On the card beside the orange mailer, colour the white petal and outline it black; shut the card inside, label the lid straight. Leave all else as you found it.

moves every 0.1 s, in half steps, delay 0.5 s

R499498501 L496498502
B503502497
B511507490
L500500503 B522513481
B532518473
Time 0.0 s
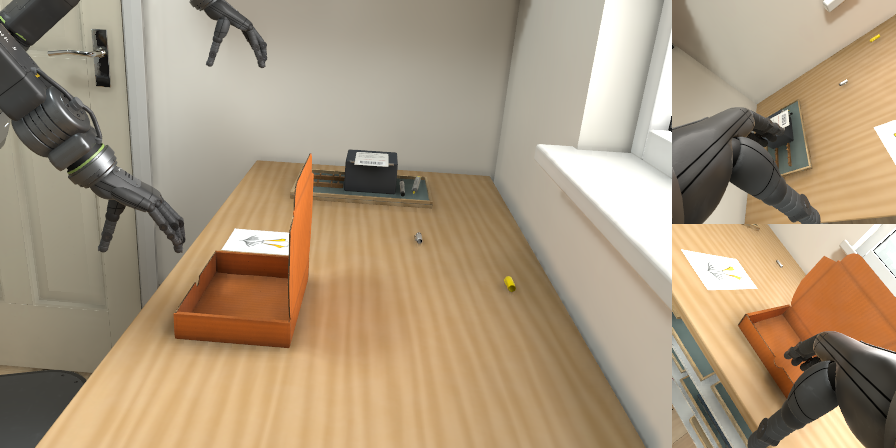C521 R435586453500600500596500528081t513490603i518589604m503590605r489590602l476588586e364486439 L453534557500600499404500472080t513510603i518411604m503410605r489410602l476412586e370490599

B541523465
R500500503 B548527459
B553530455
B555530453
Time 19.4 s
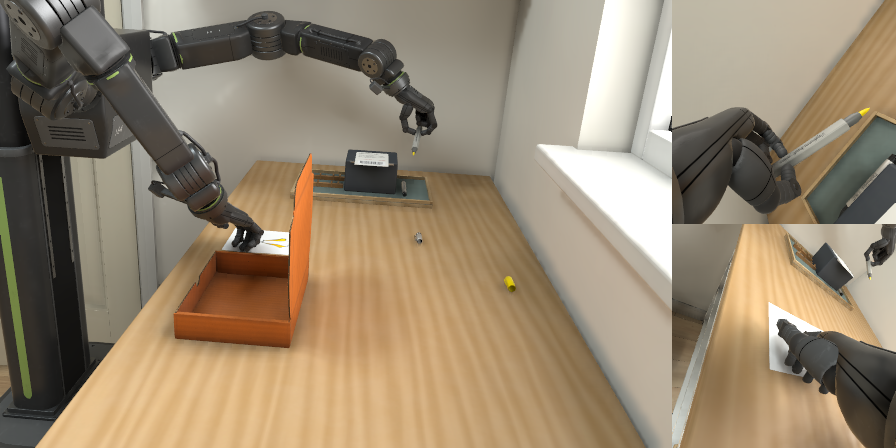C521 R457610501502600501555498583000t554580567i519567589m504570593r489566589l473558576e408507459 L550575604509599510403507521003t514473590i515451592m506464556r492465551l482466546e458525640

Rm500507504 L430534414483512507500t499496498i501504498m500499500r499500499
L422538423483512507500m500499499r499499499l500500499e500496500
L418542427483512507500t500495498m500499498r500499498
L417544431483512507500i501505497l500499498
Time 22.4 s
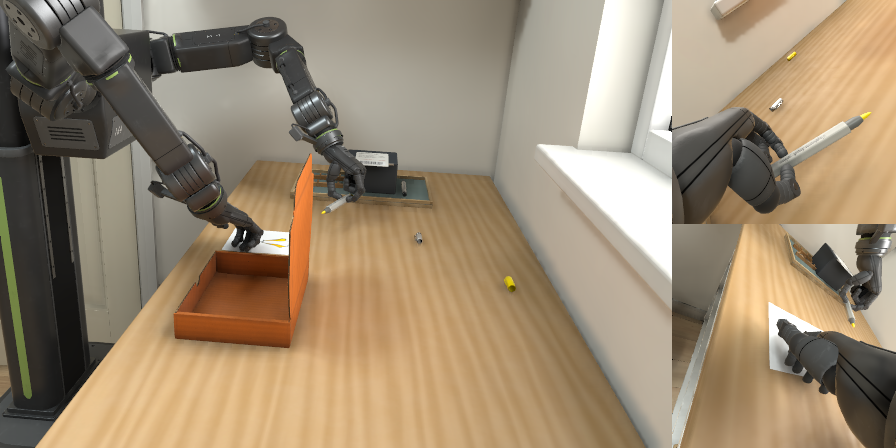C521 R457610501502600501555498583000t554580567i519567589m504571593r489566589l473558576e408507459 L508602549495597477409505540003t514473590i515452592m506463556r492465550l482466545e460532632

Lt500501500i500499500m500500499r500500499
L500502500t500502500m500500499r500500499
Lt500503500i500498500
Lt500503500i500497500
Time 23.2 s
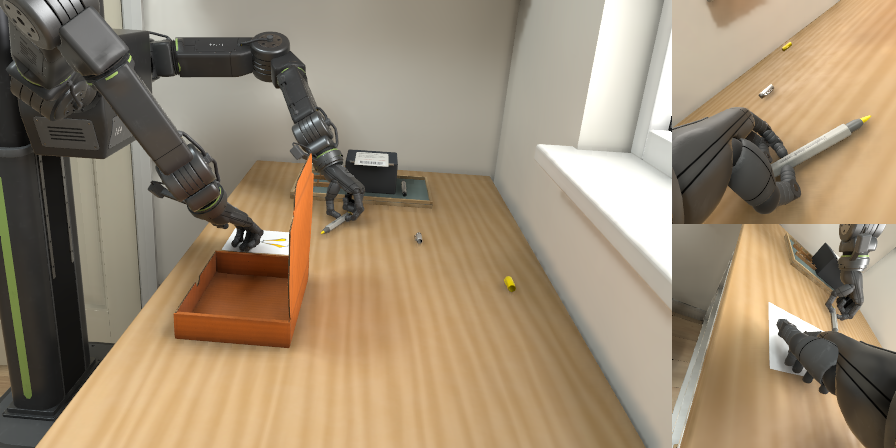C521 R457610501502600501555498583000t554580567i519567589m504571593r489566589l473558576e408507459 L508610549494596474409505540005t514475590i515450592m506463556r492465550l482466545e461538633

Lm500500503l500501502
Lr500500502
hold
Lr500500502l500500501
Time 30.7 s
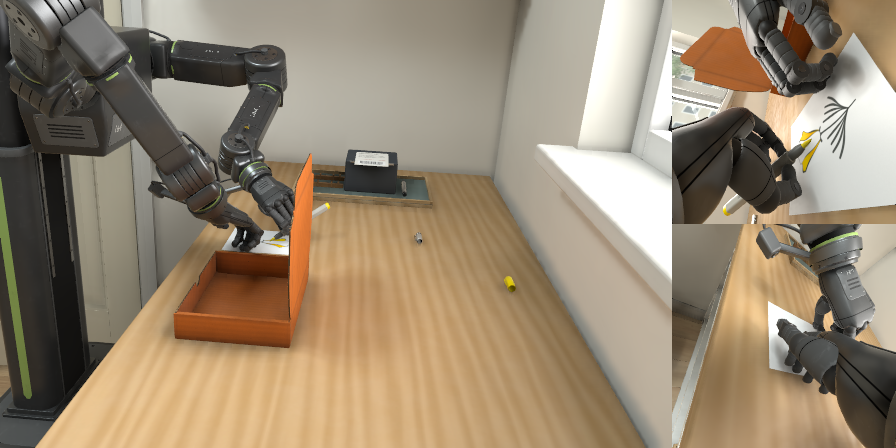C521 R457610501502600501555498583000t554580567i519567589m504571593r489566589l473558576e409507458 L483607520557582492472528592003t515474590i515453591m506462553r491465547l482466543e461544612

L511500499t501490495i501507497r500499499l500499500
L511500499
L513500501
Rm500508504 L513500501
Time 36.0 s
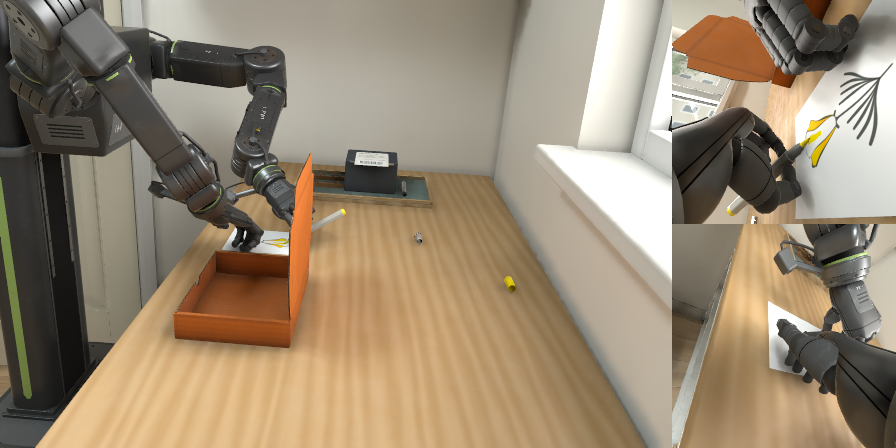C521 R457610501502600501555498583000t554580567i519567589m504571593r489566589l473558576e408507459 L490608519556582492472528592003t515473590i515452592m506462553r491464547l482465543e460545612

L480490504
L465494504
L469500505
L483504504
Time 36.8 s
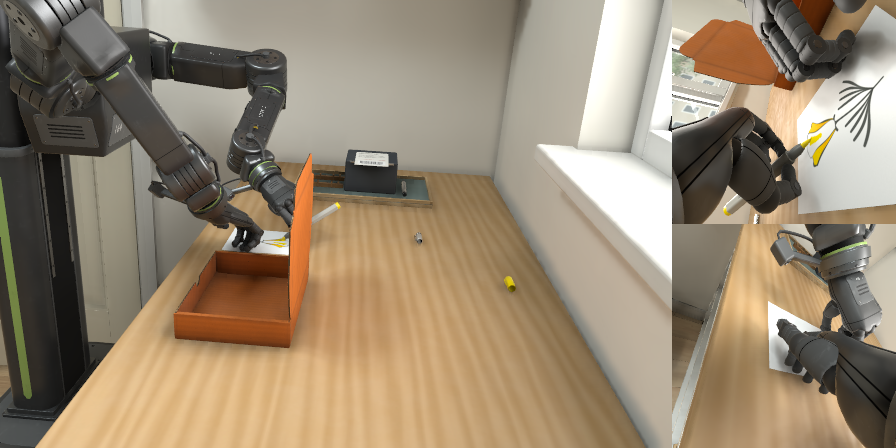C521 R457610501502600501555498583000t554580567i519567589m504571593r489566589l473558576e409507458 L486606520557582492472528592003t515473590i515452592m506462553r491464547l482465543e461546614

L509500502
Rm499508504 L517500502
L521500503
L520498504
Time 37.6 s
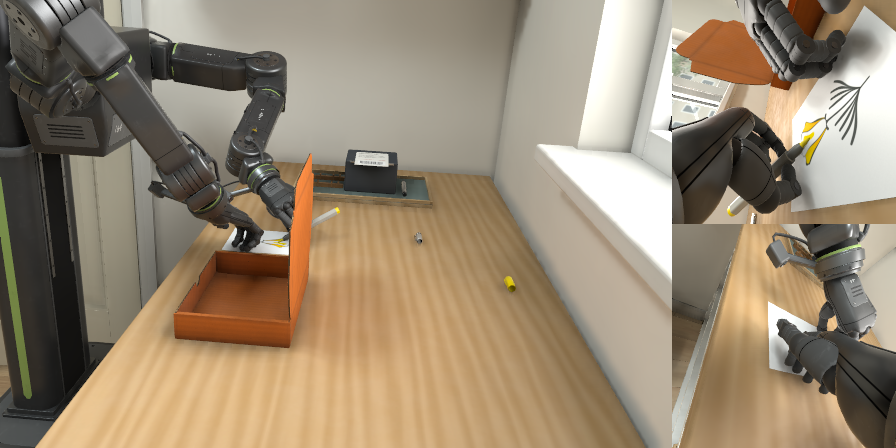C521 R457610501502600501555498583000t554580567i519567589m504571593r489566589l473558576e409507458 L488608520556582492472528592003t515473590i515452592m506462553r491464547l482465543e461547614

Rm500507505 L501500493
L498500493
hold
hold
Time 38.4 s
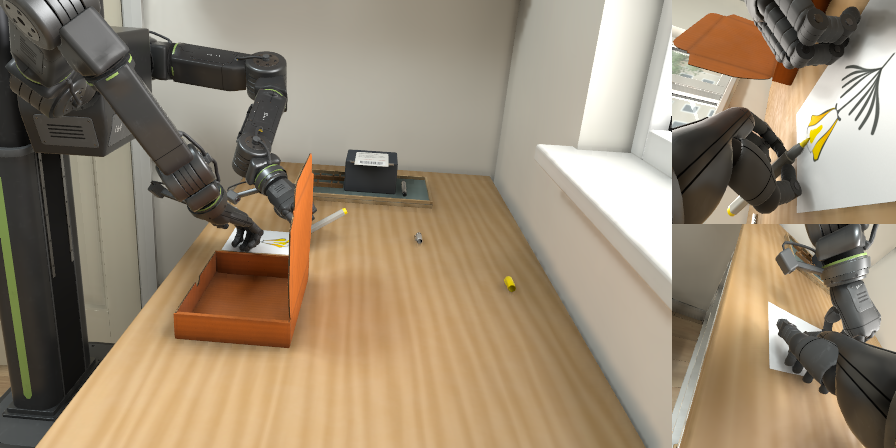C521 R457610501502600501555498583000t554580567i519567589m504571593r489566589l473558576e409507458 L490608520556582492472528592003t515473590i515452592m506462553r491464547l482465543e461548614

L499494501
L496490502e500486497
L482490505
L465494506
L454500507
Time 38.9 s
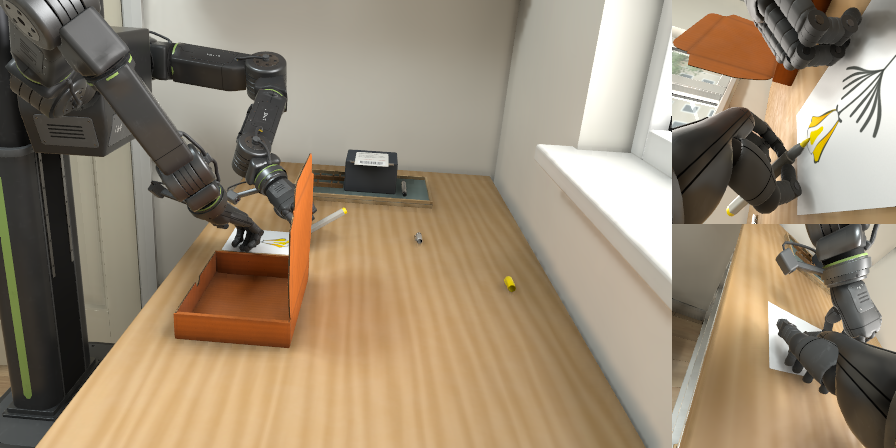C521 R457610501502600501555498583000t554580567i519567589m504571593r489566589l473558576e409507458 L490608519556582492472528592003t515473590i515452592m506462553r491464547l482465543e461548614

L454500507
L468502506
L486504504
L496508502
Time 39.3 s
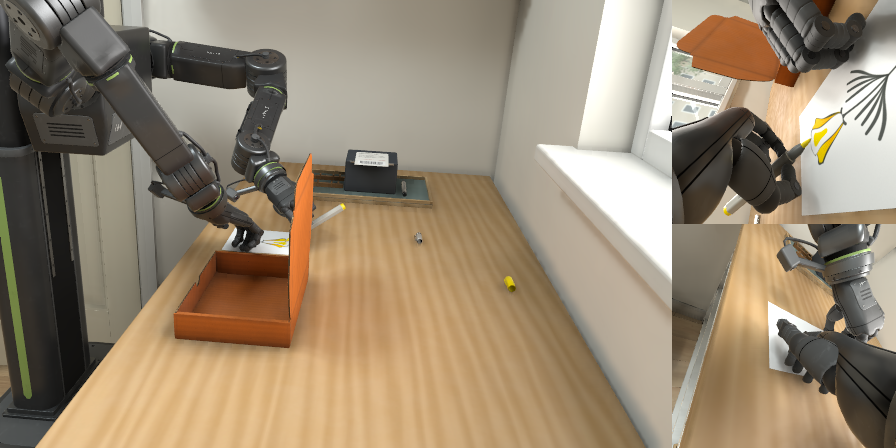C521 R457610501502600501555498583000t554580567i519567589m504571593r489566589l473558576e409507458 L489606520557582492472528592003t515473590i515452592m506462553r491464547l482465543e461546614

L499508501
L497506500
L497502500
L501500499
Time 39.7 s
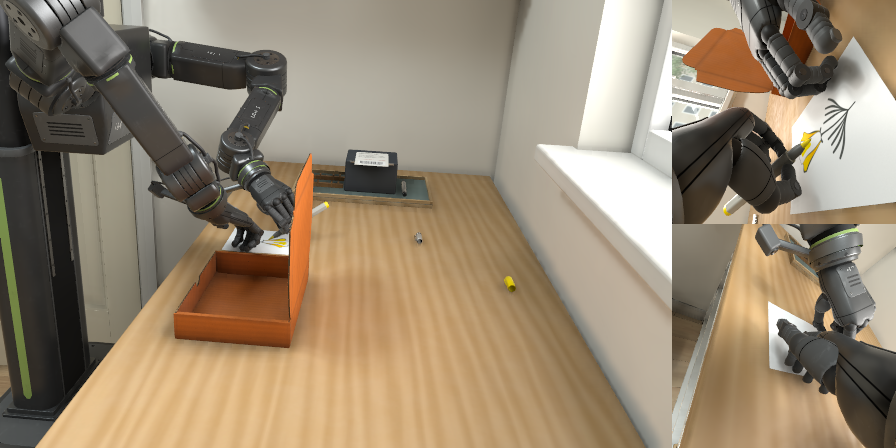C521 R457610501502600501555498583000t554580567i519567589m504571593r489566589l473558576e409507458 L482607521557582492472528592003t515473590i515452592m506462553r491464547l482465543e461547615

L508500497
L515500498e499494492
Rm501507504 L521500497
L523498499
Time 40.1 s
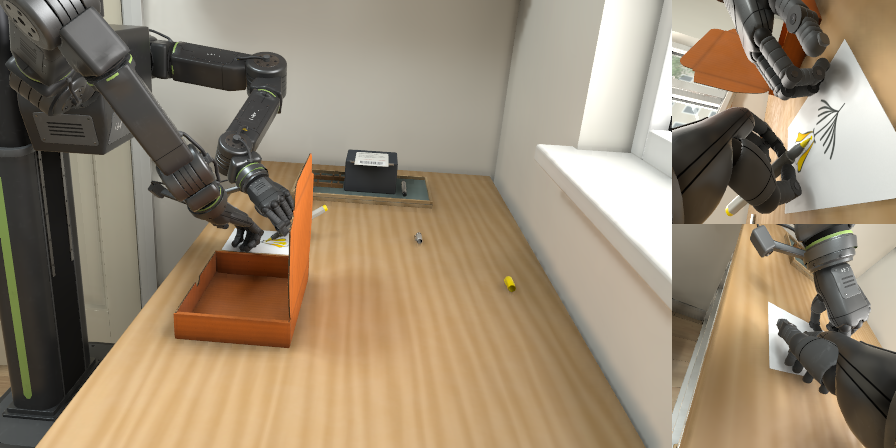C521 R457610501502600501555498583000t554580567i519567589m504571593r489566589l473558576e409507458 L481608521557582492472528592003t515473590i515452592m506462553r491464547l482465543e461548614

L524498497
L524498497
L524498494
Rm500507505 L519498493
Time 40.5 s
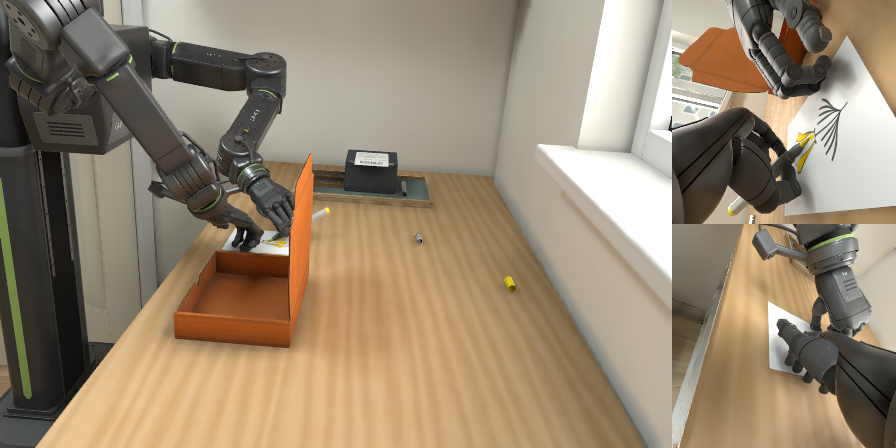C521 R457610501502600501555498583000t554580567i519567589m504571593r489566589l473558576e409507458 L483608520556582492472528592003t515473590i515452592m506462553r491464547l482465543e460547614

L515498492
L511500494
hold
Rm500507504 L504500504
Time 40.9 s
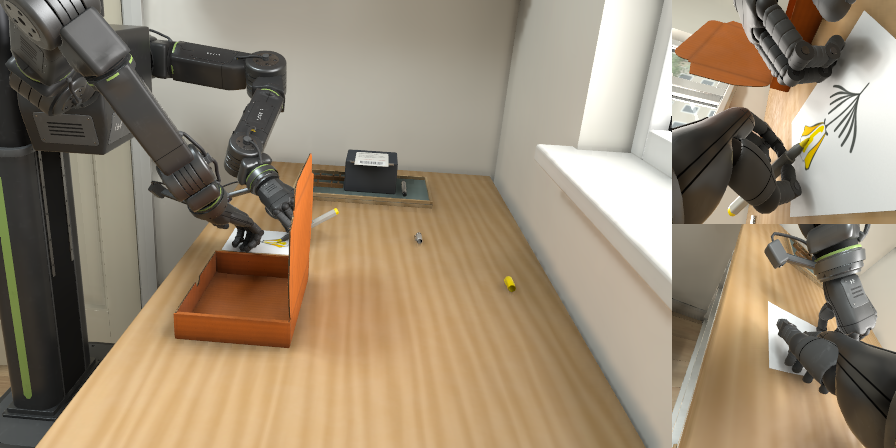C521 R457610501502600501555498583000t554580567i519567589m504571593r489566589l473558576e409507458 L488608519556582492472528592003t515473590i515452592m506462553r491464547l482465543e460547613

L502498510
Rm499508504 L502498513
L504498511
L502494507
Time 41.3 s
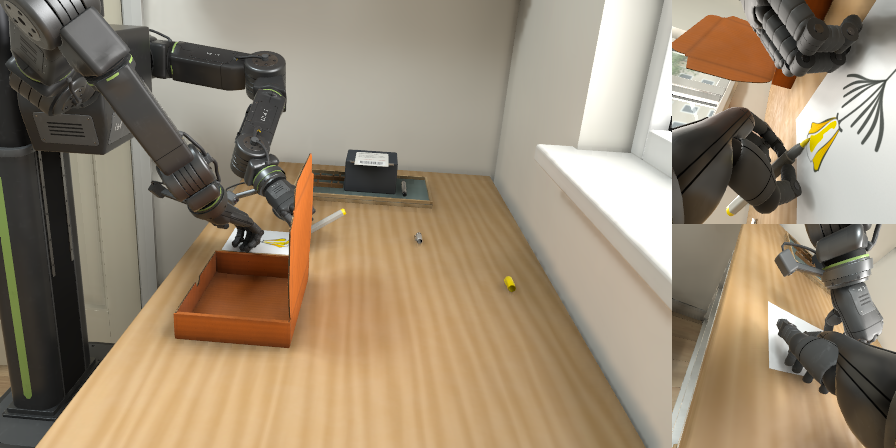C521 R457610501502600501555498583000t554580567i519567589m504571593r489566589l473558576e409507458 L490608518556582492472528592003t515473590i515452592m506462553r491464547l482465543e460547612

L497490503
L480492504
L461494505e501494501
L449498506e500498500
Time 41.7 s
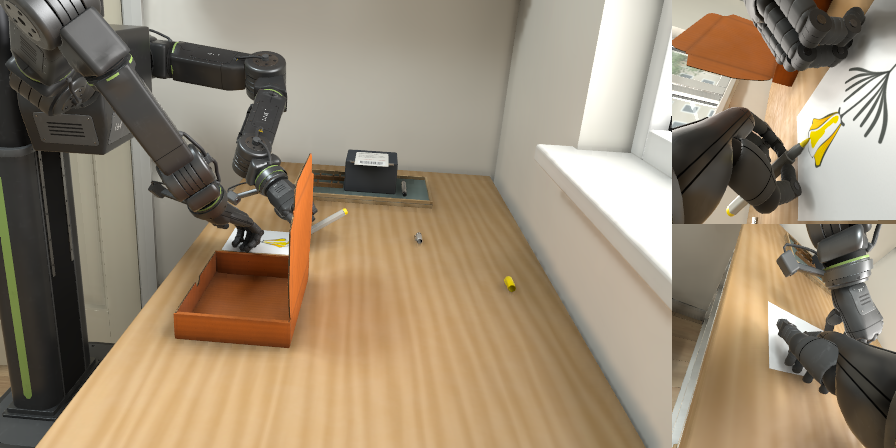C521 R457610501502600501555498583000t554580567i519567589m504571593r489566589l473558576e409507458 L491608519557582492472528592003t515473590i515452592m506462553r491464547l482465543e460547613

Rm500507505 L449500506e500498497
L466502505
L483506504
L496506502
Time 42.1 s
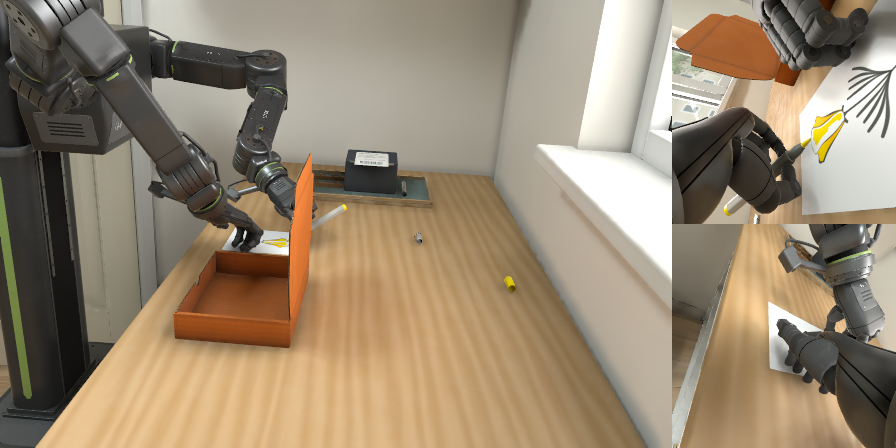C521 R457610501502600501555498583000t554580567i519567589m504571593r489566589l473558576e409507458 L489607520557582492472528592003t515473590i515452592m506462553r491464547l482465543e461546614

L499508501
hold
Rm500507504 L503502503
L507500504
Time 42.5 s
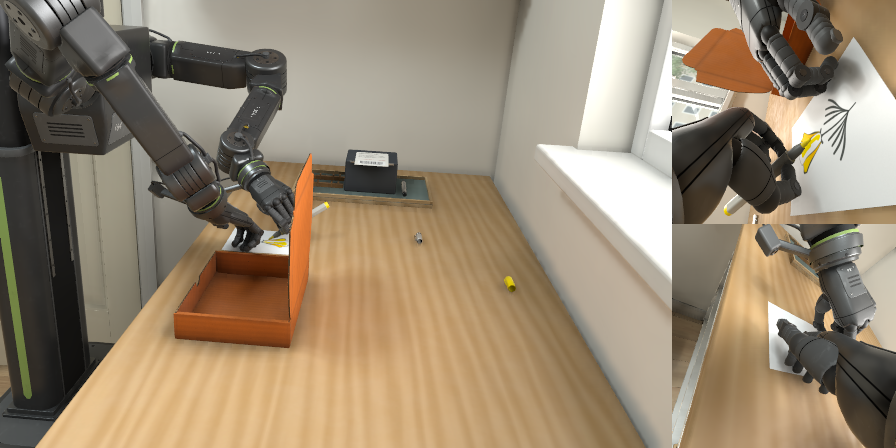C521 R457610501502600501555498583000t554580567i519567589m504571593r489566589l473558576e409507458 L482607520557582492472528592003t515473590i515452592m506462553r491464547l482465543e461546614

L514500505
L520498504
Rm501507504 L523498501
L524498500
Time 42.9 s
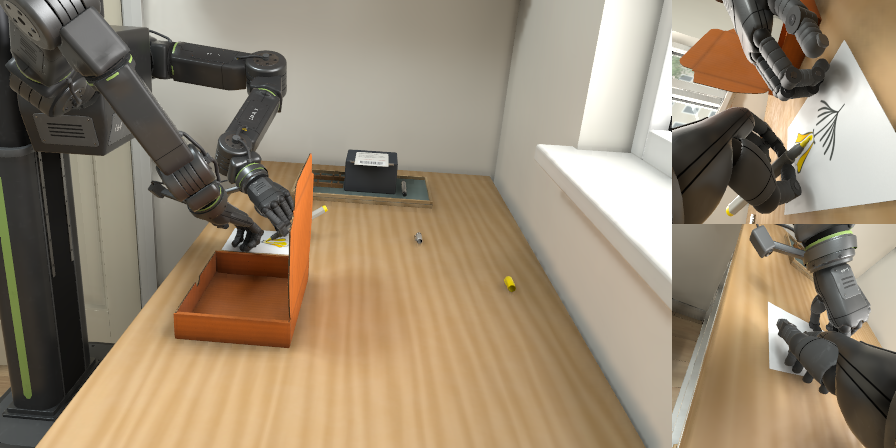C521 R457610501502600501555498583000t554580567i519567589m504571593r489566589l473558576e409507458 L481608520557582492472528592003t515473590i515452592m506462553r491464547l482465543e461547614

L523500499
L521500503
Rm500507504 L520500504
L517498507
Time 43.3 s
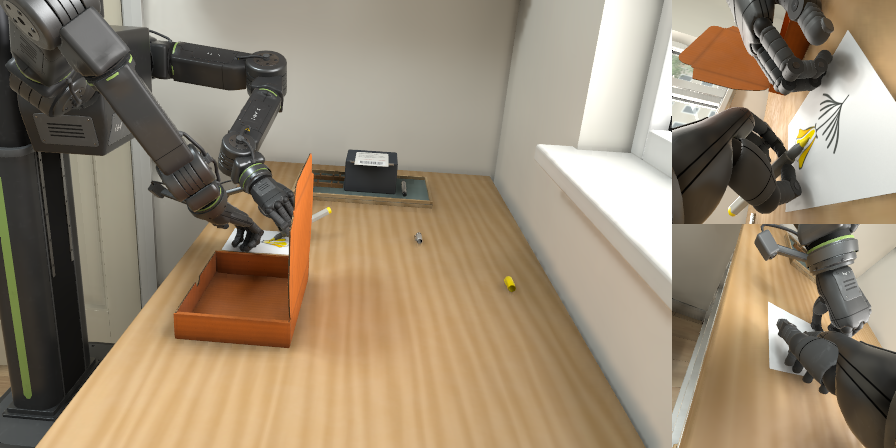C521 R457610501502600501555498583000t554580567i519567589m504571593r489566589l473558576e409507458 L484608521556582492472528592003t515473590i515452592m506462553r491464547l482465543e461547615

L513498506
hold
L504500501
Rm500507504 L504500496
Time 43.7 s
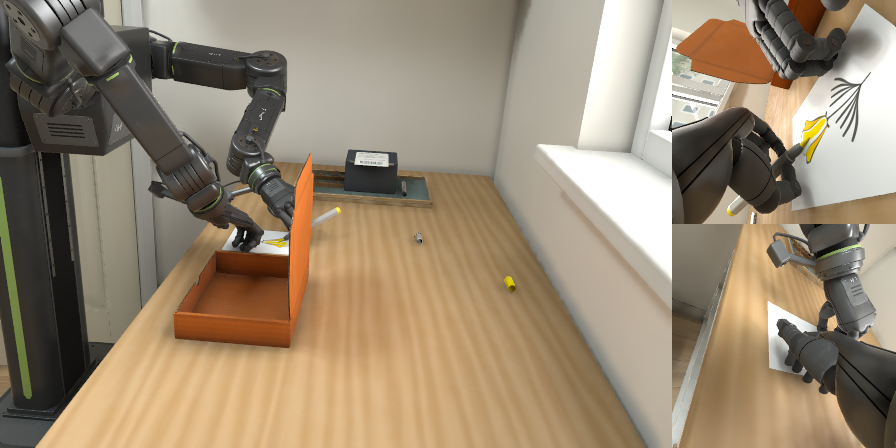C521 R457610501502600501555498583000t554580567i519567589m505571593r489566589l473558576e409507458 L488608521556582492472528592003t515473590i515452592m506462553r491464547l482465543e461547615

L504500490
L502500489
Rm499507505 L499498492
L500494494
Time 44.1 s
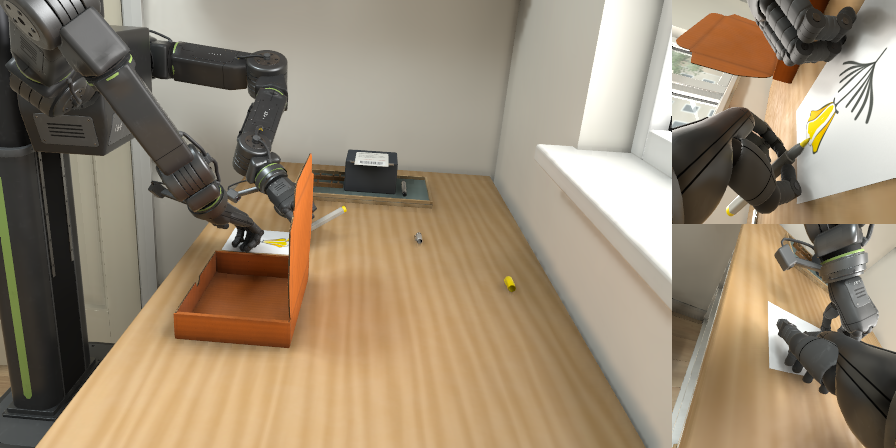C521 R457610501502600501555498583000t554580567i519567589m504571593r489566589l473558576e409507458 L491608522556582492472528592003t515473590i515452592m506462553r491464547l482465543e461547616

L501488499
L506484502e501482496
L507484507
Rm500507504 L506488505
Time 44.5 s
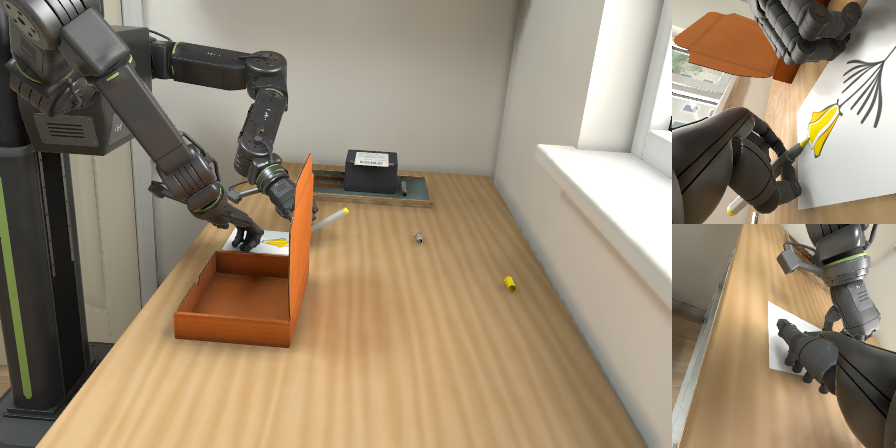C521 R457610501502600501555498583000t554580567i519567589m504571593r489566589l473558576e409507458 L491608520556582492472528592003t515473590i515452592m506462553r491464547l482465543e461547614

hold
hold
hold
L476502503
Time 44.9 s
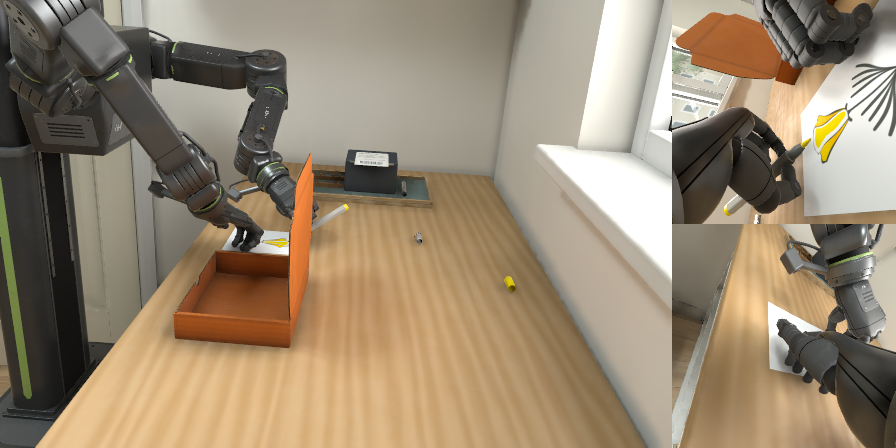C521 R457610501502600501555498583000t554580567i519567589m504571593r489566589l473558576e409507458 L492606520557582492472528592003t515473590i515452592m506462553r491464547l482465543e461545614

L452506506
L437508508
L440510508
L459508504
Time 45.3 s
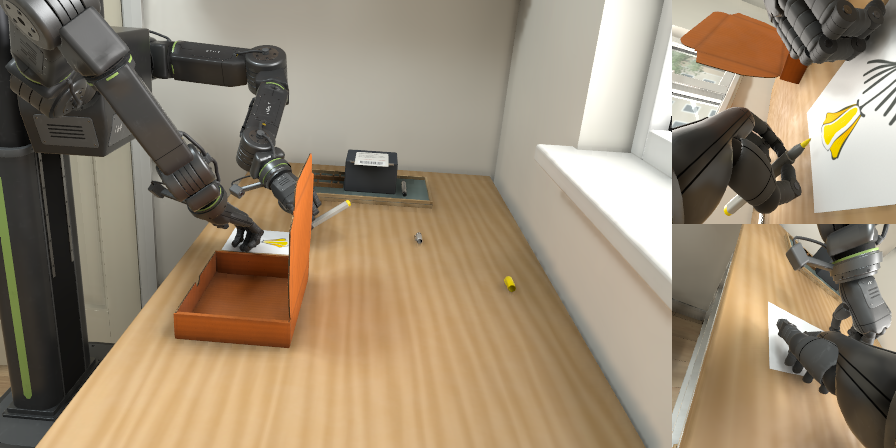C521 R457610501502600501555498583000t554580567i519567589m504571593r489566589l473558576e409507458 L492605520557582492472528592003t515473590i515452592m506462553r491464547l482465543e461544614

L480508501
L494508500
Rm500506504 L499508501e500498494
L500506500e500498497
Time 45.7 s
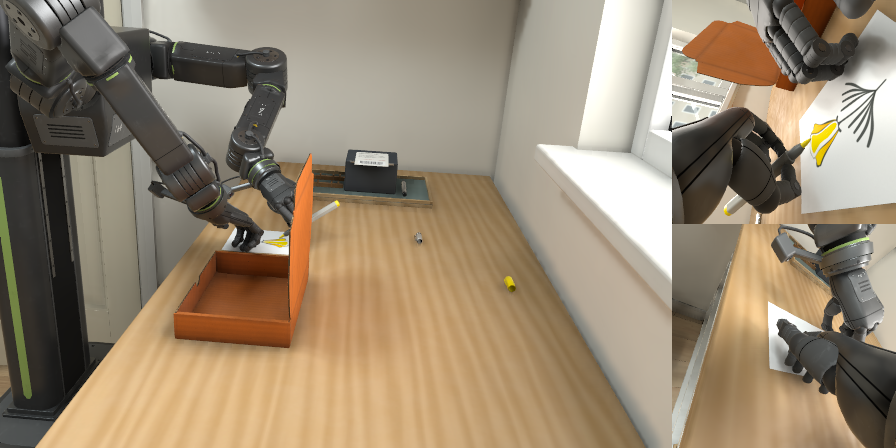C521 R457610501502600501555498583000t554580567i519567589m504571593r489566589l473558576e409507458 L484606521557582492472528592003t515473590i515452592m506462553r491464547l482465543e461546615

L500502497e500496494
L501500496e498502493
L502498494
L507498495
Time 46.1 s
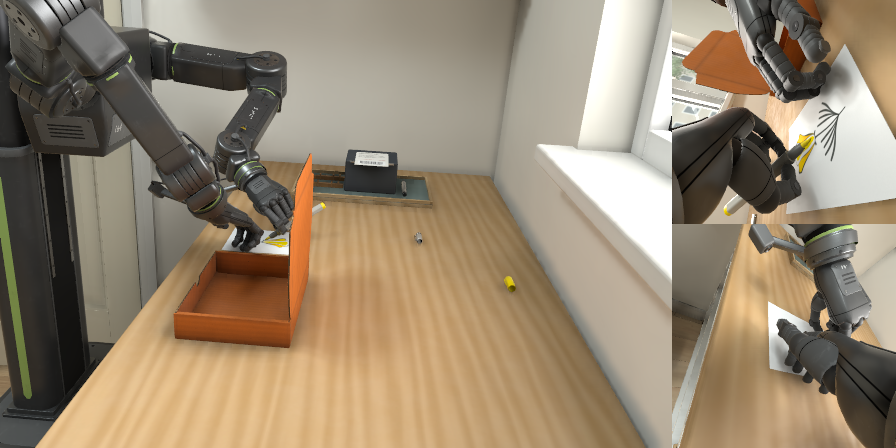C521 R457610501502600501555498583000t554580567i519567589m504571593r489566589l473558576e409507458 L481607521557582492472528592003t515473590i515452592m506462553r491464547l482465543e461548614

L511500496
L514500499
L514500499
L517500499
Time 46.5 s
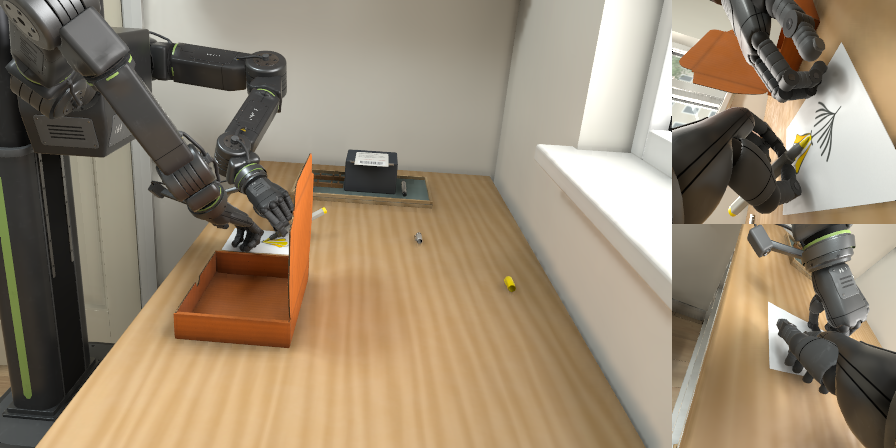C521 R457610501502600501555498583000t554580567i519567589m504571593r489566589l473558576e409507458 L481608520556582492472528592003t515473590i515452592m506462553r491464547l482465543e460547613

L517498499
L517498499
L517498499
L515500498
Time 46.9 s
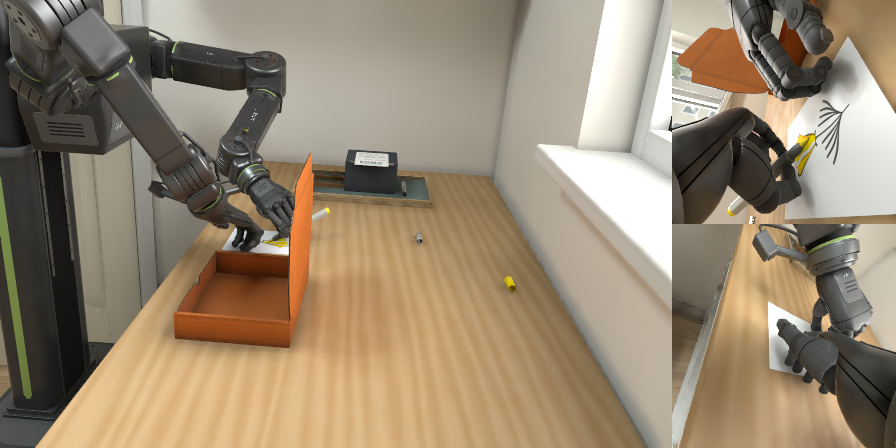C521 R457610501502600501555498583000t554580567i519567589m504571593r489566589l473558576e409507458 L483608519556582492472528592003t515473590i515452592m506462553r491464547l482465543e460547613

L514500496
L514500496
L514500493
L512500492
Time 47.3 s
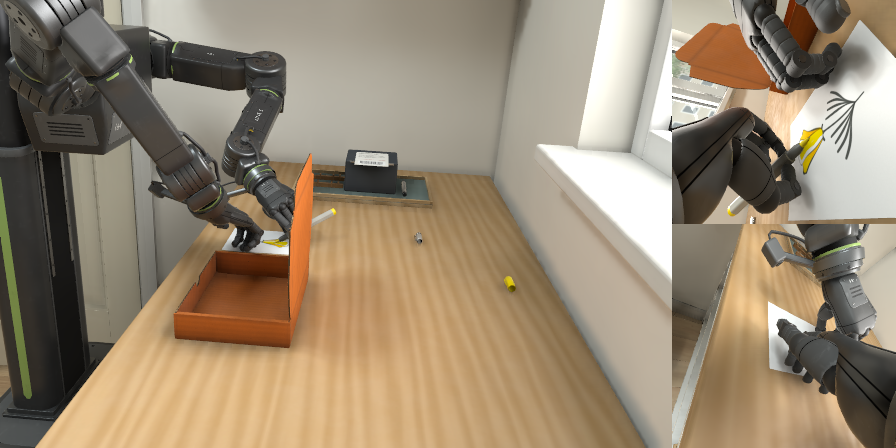C521 R457610501502600501555498583000t554580567i519567589m504571593r489566589l473558576e409507458 L486608519556582492472528592003t515473590i515452592m506462553r491464547l482465543e460547613

L511498494
Rm501506505 L508498497e500512500
Le500516503
L503500503
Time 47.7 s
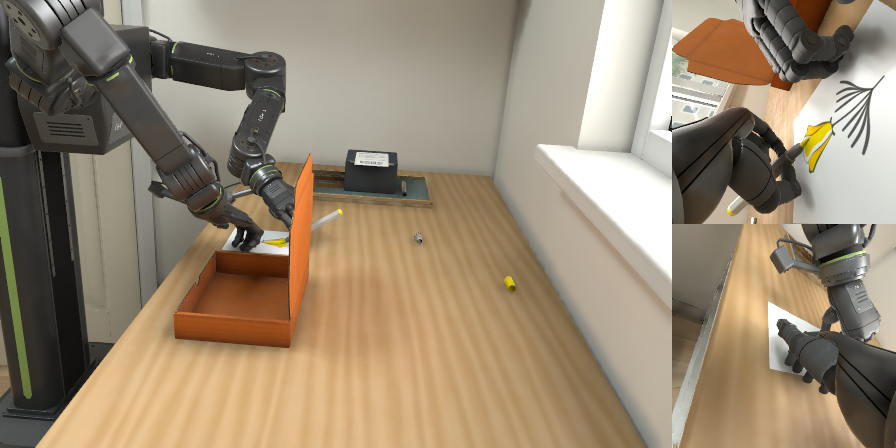C521 R457610501502600501555498583000t554580567i519567589m504571593r489566589l473558576e409507458 L489608518556582492472528592003t515473590i515452592m506462553r491464547l482465543e460548612

L502498507
Rm500507504 L502500513
L504500514
L504500514t502490495
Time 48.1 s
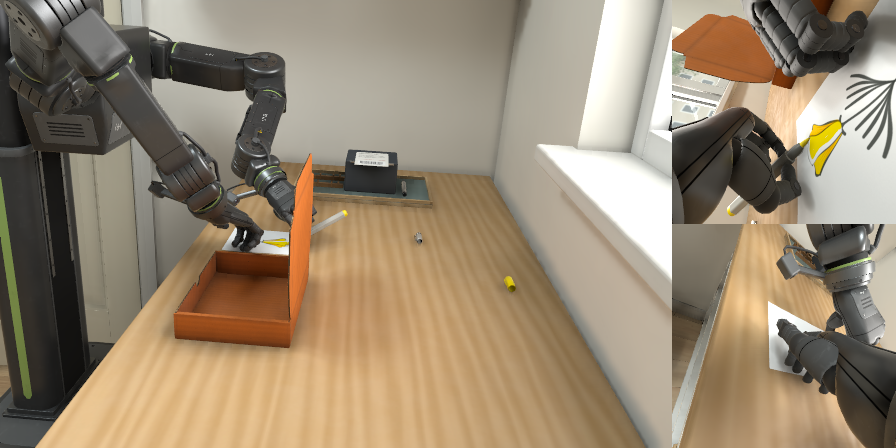C521 R457610501502600501555498583000t554580567i519567589m504571593r489566589l473558576e409507458 L491608517557582492472528592003t515473590i515452592m506462553r491464547l482465543e460549612

L502498510
Rm500506504 L500494506
L500490503
L504484504
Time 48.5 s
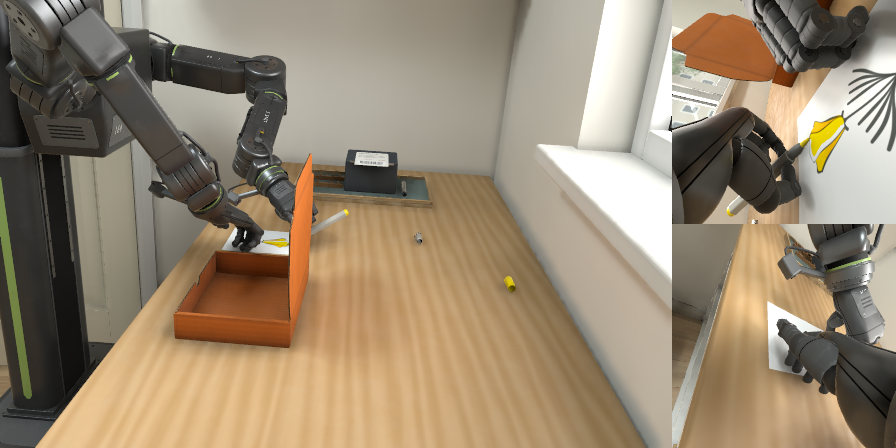C521 R457610501502600501555498583000t554580567i519567589m504571593r489566589l473558576e409507459 L491608518557582492472528592003t515473590i515452592m506462553r491464547l482465543e460550613

L510484506
Rm499506504 L509488505
hold
hold
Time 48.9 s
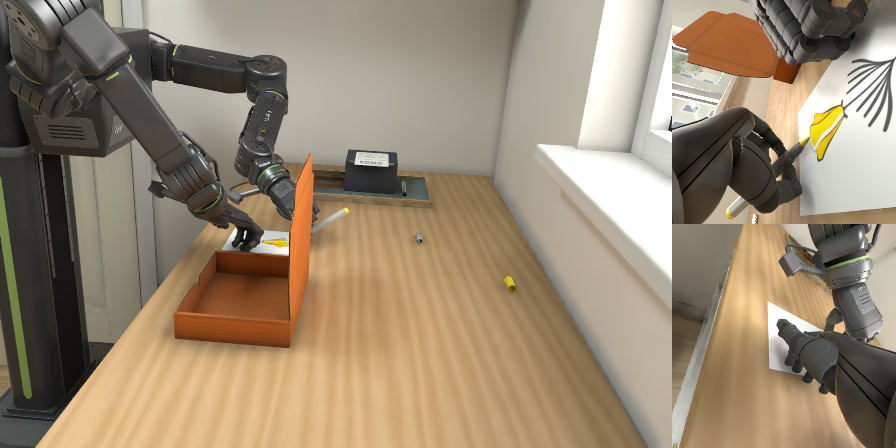C521 R457610501502600501555498583000t554580567i519567589m504571593r489566589l473558576e409507459 L492607519557582492472528592003t515473590i515452592m506462553r491464547l482465543e461549614

hold
L483500504
Rm500506504 L466502505
L454506504
